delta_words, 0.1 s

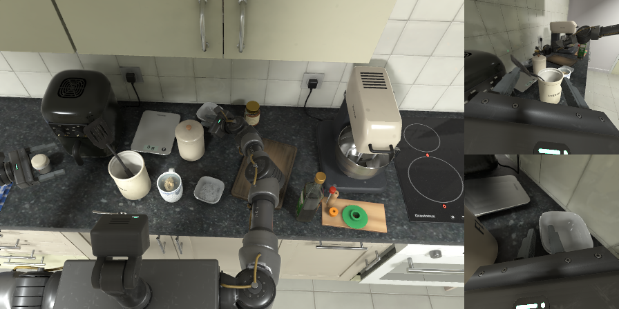R -93 1181 949, -68 48 56, 47 -30 83, 26. L -542 946 599, 89 11 44, 40 27 -88, 83. Base. Camera 1223, 1 84 55, 100 -2 0

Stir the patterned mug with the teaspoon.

R right 17 up 25 near 10 tipnear 2 cw 2 tipright 2 L right 13 down 36 near 6 tipnear 5 cw 8 tipleft 4 close 22
